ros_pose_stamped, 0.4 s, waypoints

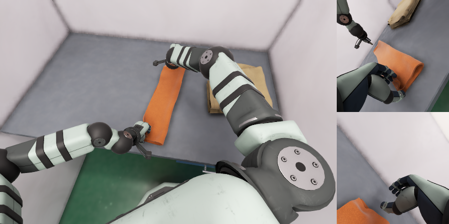R 729 -360 894, 36 -24 -90, 76 -49 43, 33, tips 13 16 105, 17 62 105, 3 62 105, -10 63 103. L 385 -53 859, 0 0 -100, -70 71 0, 36, tips 13 -15 104, 18 -63 105, 3 -64 106, -10 -64 102. Base. Head -26 60. Camera 116 -30 1510, 44 -22 -87, -44 -90 0
right_pose: {position: {x: 0.7286, y: -0.3603, z: 0.8939}, orientation: {x: 0.858, y: 0.464, z: 0.102, w: 0.196}}
right_gripper: {position: 0.0332}
right_thumb: {thumb_x: 0.0129, thumb_y: 0.0163, thumb_z: 0.1048}
right_index: {index_x: 0.0174, index_y: 0.0621, index_z: 0.1054}
right_middle: {middle_x: 0.0035, middle_y: 0.0620, middle_z: 0.1051}
right_ring: {ring_x: -0.0105, ring_y: 0.0626, ring_z: 0.1026}
left_pose: {position: {x: 0.3848, y: -0.0527, z: 0.8585}, orientation: {x: -0.378, y: 0.926, z: -0.001, w: 0.002}}
left_gripper: {position: 0.0360}
left_thumb: {thumb_x: 0.0125, thumb_y: -0.0151, thumb_z: 0.1043}
left_index: {index_x: 0.0183, index_y: -0.0633, index_z: 0.1053}
left_middle: {middle_x: 0.0032, middle_y: -0.0640, middle_z: 0.1057}
left_ring: {ring_x: -0.0103, ring_y: -0.0641, ring_z: 0.1021}
base: {forward: 0.0000, left: 0.0000, turn_left: 0.000}
head: {pan: -0.451, tilt: 1.051}

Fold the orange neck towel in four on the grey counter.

right_pose: {position: {x: 0.7286, y: -0.3602, z: 0.8940}, orientation: {x: 0.858, y: 0.464, z: 0.102, w: 0.196}}
right_thumb: {thumb_x: 0.0127, thumb_y: 0.0166, thumb_z: 0.1048}
right_index: {index_x: 0.0173, index_y: 0.0620, index_z: 0.1054}
right_middle: {middle_x: 0.0037, middle_y: 0.0618, middle_z: 0.1057}
right_ring: {ring_x: -0.0104, ring_y: 0.0626, ring_z: 0.1025}
left_pose: {position: {x: 0.3847, y: -0.0535, z: 0.8756}, orientation: {x: -0.373, y: 0.928, z: -0.001, w: 0.002}}
left_thumb: {thumb_x: 0.0126, thumb_y: -0.0152, thumb_z: 0.1043}
left_index: {index_x: 0.0178, index_y: -0.0632, index_z: 0.1052}
left_middle: {middle_x: 0.0032, middle_y: -0.0640, middle_z: 0.1047}
left_ring: {ring_x: -0.0102, ring_y: -0.0638, ring_z: 0.1017}
base: {forward: -0.0002, left: -0.0001, turn_left: 0.000}
